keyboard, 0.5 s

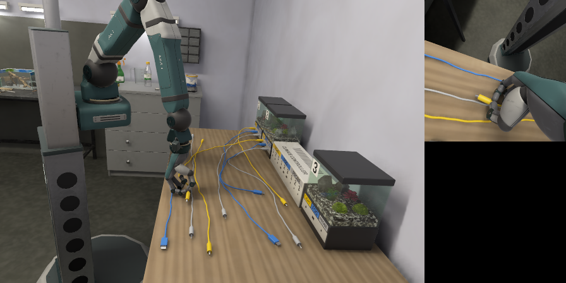R -38 471 772, 62 74 -26, -69 67 25, 0, tips 18 37 107, 21 53 108, 6 44 64. Base. Camera 491, 3 35 94, 100 -8 0

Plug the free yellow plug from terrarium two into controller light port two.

> a1 r24 q3 z14 thumb -1 -10 1 index -2 10 1 middle 0 1 6
